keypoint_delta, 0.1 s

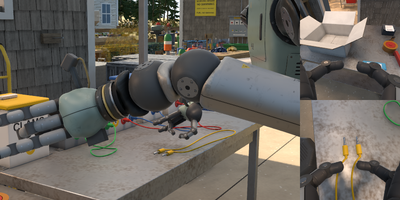R 99 423 1608, -54 72 -43, -72 -13 68, 22, tips 0 -20 129, 23 101 131, 0 19 130, -23 98 133. L -201 185 716, -89 39 24, 32 14 94, 22, tips 0 21 129, 23 -99 132, 0 -19 131, -23 -100 131. Base. Camera 1286, 0 17 98, 100 0 0

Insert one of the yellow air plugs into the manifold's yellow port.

R493513492505501497497499502t500499500i500503497m500500500r500505495 L500500500t500500500i500496496m500499500r500497497 B500500500
